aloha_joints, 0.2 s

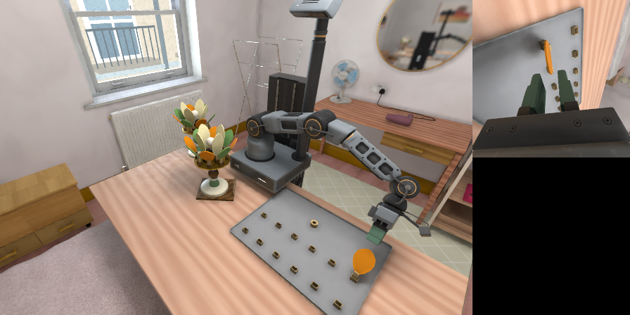R joints -87 64 51 -41 70 15, 207 612 943, 62 -2 -79, 79 -2 62, 22. Torso joints 533. Base. Camera 859 657 1573, -58 -61 -54, -72 70 -1
[-1.521, 1.123, 0.885, -0.717, 1.225, 0.261, 0.24, 0.533, 0.000, 0.000, 0.000]

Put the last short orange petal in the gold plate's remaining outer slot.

[-1.509, 1.163, 0.851, -0.730, 1.202, 0.241, 0.24, 0.533, 0.000, 0.000, 0.000]
